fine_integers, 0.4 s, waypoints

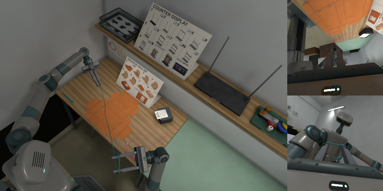R 307 -205 1329, -81 57 16, 59 75 29, 53. L 685 338 1132, -21 -79 -58, 97 -26 0, 11. Base. Camera 137 -395 2308, 49 29 -82, 64 -76 11
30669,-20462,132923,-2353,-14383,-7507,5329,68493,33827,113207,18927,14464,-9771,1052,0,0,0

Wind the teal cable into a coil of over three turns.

30649,-20476,132936,-2340,-14388,-7512,5352,68868,34442,112996,18926,14474,-9765,0,-1,-2,-3
